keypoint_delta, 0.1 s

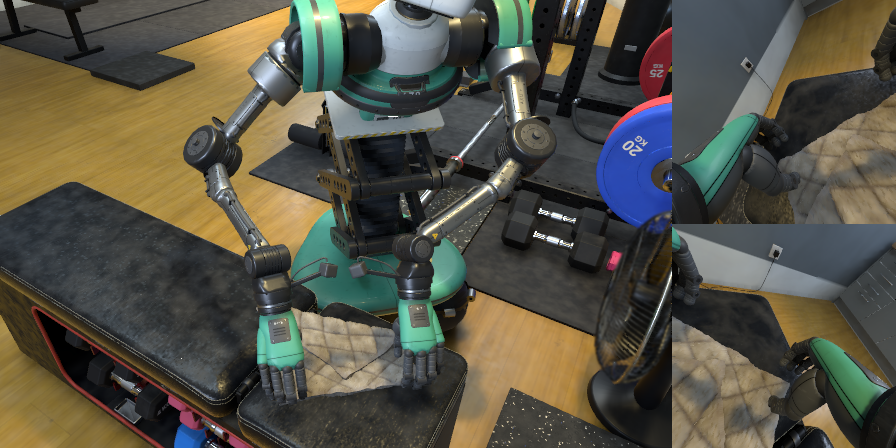R -65 762 565, 7 100 3, 18 2 -98, 49, tips 15 15 124, 21 79 125, 4 79 125, -12 80 122, -28 81 109. L 130 764 595, -7 100 1, -17 -2 98, 51, tips 15 -14 124, 21 -80 125, 4 -80 125, -13 -80 121, -28 -82 109. Camera 1268, 1 59 80, 100 -1 0

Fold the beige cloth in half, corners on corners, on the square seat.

R500504498499502503500500494t500500500i500500500m500500500r500500500l500500500 L500504501500500494498500503t500500500i500500500m500501500r500500500l500500500
